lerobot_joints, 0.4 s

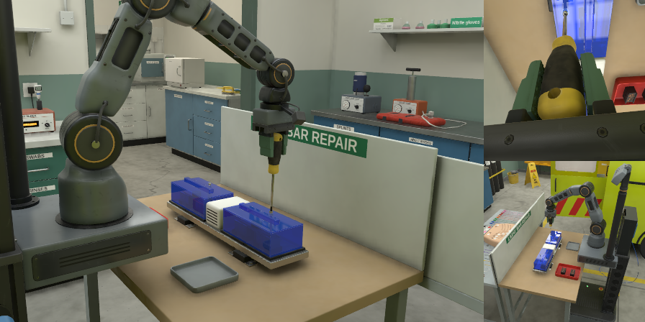R joints 10 18 106 0 56 75, 484 -73 268, 1 0 -100, -100 -9 -1, 33. Torso joints 581. Base. Camera -241 -951 513, 57 79 -23, 81 -58 2
{"j1.pos": 9.8, "j2.pos": 17.6, "j3.pos": 106.2, "j4.pos": 0.2, "j5.pos": 55.8, "j6.pos": 75.0, "grip.pos": 35, "t1.pos": 581.4, "forward.pos": 0.0, "left.pos": 0.0, "turn_left.pos": 0.0}

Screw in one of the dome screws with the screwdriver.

{"j1.pos": 9.9, "j2.pos": 17.8, "j3.pos": 106.2, "j4.pos": -0.1, "j5.pos": 55.6, "j6.pos": 129.9, "grip.pos": 17, "t1.pos": 581.3, "forward.pos": 0.2, "left.pos": 0.0, "turn_left.pos": 0.0}
